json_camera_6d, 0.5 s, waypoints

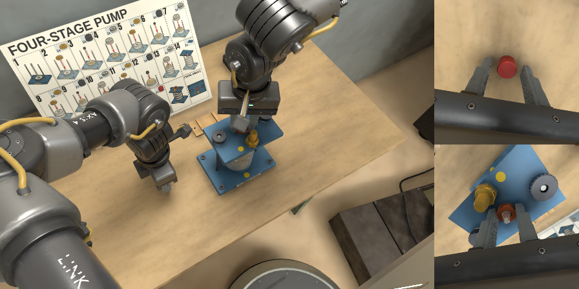R 54 -40 671, -3 49 87, -100 -1 -3, 27. L -135 84 769, -3 49 87, 50 76 -42, 44. Camera 739, 3 -49 -87
{"right": {"position": [0.054, -0.040, 0.671], "rotation": [0.001, 0.871, -0.491, -1.000, -0.014, -0.027], "gripper": 0.027}, "left": {"position": [-0.135, 0.084, 0.769], "rotation": [0.867, -0.422, 0.265, 0.497, 0.761, -0.416], "gripper": 0.044}}

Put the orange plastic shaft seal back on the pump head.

{"right": {"position": [0.054, -0.039, 0.672], "rotation": [0.001, 0.871, -0.491, -0.999, -0.015, -0.028], "gripper": 0.016}, "left": {"position": [-0.135, 0.088, 0.775], "rotation": [0.867, -0.421, 0.265, 0.497, 0.761, -0.416], "gripper": 0.044}}
